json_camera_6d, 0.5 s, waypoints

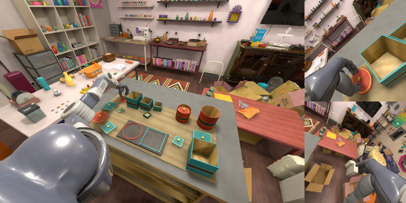R 634 87 215, 0 77 64, 76 -41 50, 96, tips 15 -12 123, 21 106 124, 4 106 125, -13 107 122, -28 104 102. L -221 -47 890, 0 76 65, -48 57 -67, 31, tips 15 -23 124, 24 -70 125, 7 -70 125, -10 -40 66, -21 -39 60. Base. Head 36 40. Camera 588, 0 -76 -64
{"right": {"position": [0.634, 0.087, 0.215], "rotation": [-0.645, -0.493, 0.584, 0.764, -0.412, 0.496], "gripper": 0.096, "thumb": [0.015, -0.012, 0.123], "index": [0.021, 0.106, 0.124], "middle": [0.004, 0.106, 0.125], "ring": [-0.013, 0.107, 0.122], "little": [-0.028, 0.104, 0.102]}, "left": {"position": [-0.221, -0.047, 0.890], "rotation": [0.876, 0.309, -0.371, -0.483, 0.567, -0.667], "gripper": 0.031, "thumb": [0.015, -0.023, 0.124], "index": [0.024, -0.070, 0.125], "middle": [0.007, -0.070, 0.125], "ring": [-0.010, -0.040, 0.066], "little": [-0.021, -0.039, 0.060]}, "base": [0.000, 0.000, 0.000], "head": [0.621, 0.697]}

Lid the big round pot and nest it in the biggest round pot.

{"right": {"position": [0.634, 0.086, 0.215], "rotation": [-0.645, -0.494, 0.583, 0.764, -0.412, 0.496], "gripper": 0.096, "thumb": [0.015, -0.012, 0.123], "index": [0.021, 0.106, 0.124], "middle": [0.004, 0.106, 0.125], "ring": [-0.013, 0.107, 0.122], "little": [-0.028, 0.104, 0.102]}, "left": {"position": [-0.221, -0.033, 0.901], "rotation": [0.876, 0.309, -0.371, -0.483, 0.568, -0.667], "gripper": 0.016, "thumb": [0.015, -0.032, 0.124], "index": [0.024, -0.061, 0.125], "middle": [0.007, -0.061, 0.125], "ring": [-0.010, -0.040, 0.066], "little": [-0.021, -0.039, 0.059]}, "base": [0.000, 0.000, 0.000], "head": [0.618, 0.697]}
